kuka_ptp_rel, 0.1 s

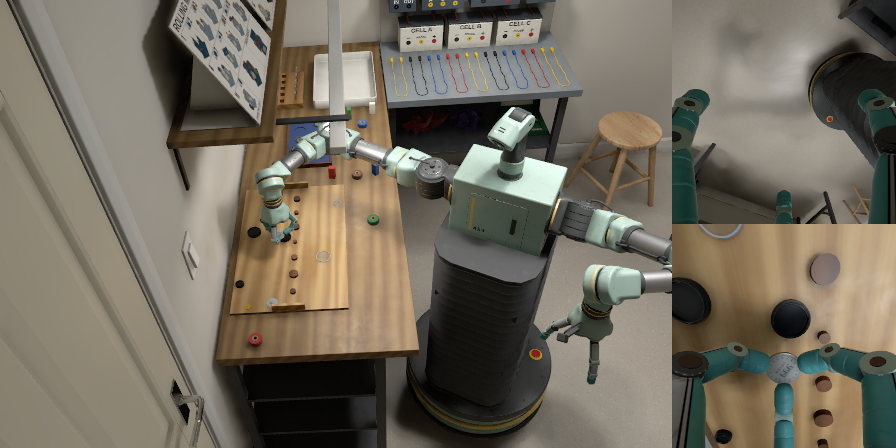R joints 81 101 -79 94 -125 112 54, 278 -645 54, 0 0 -100, 12 99 0, 28, tips 0 -23 132, 19 11 132, -18 10 132. L joints 128 58 -106 113 -106 121 -77, 404 304 213, 0 0 -100, 0 -100 0, 142, tips 0 82 147, 71 -41 147, -71 -41 147. Torso joints 266. Base. Camera 1336 245 1451, -60 -38 -71, -48 88 -6

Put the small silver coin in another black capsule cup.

R: PTP_REL {A1 0.34, A2 0.49, A3 -0.42, A4 0.24, A5 0.01, A6 -0.09, A7 -0.21}
R: GRIP(12.8)
L: PTP_REL {A1 -0.02, A2 -0.03, A3 -0.01, A4 -0.07, A5 0.00, A6 0.00, A7 -0.04}
